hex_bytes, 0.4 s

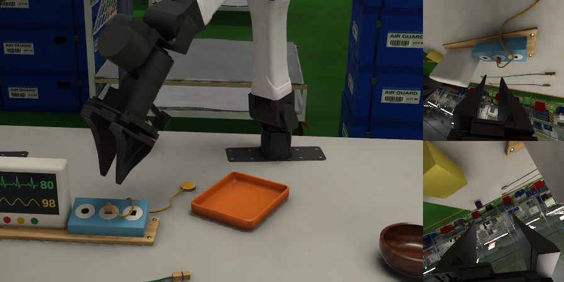R -437 445 886, 14 48 -87, 96 -27 1, 75. L -147 448 924, -44 79 -43, 81 15 -56, 29. Camera 549, 0 39 92, 100 -1 0

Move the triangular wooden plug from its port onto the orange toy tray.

80080080080080080000087D8399697F385B7D99BB
